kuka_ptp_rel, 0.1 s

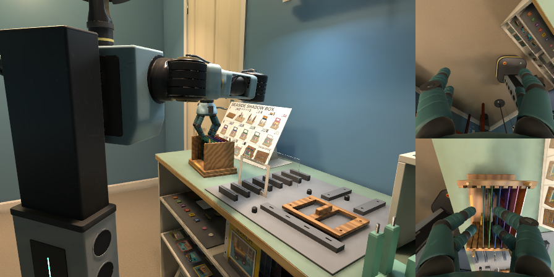R joints 85 30 -84 83 85 -93 100, 528 -119 978, 0 0 -100, 69 -73 0, 29, tips 19 -22 131, 19 23 131, -19 22 131, -19 -22 131. L joints -2 103 21 106 108 -104 111, 385 422 1132, 0 0 -100, 0 -100 0, 112, tips 19 66 131, 19 -66 131, -19 -66 131, -19 66 131. Torso joints 714. Base. Camera -537 -507 1203, 92 33 -21, 34 -94 2

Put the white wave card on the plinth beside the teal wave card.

R: PTP_REL {A1 0.53, A2 4.77, A3 -0.11, A4 5.03, A5 0.82, A6 -0.09, A7 -0.53}
R: GRIP(28.5)
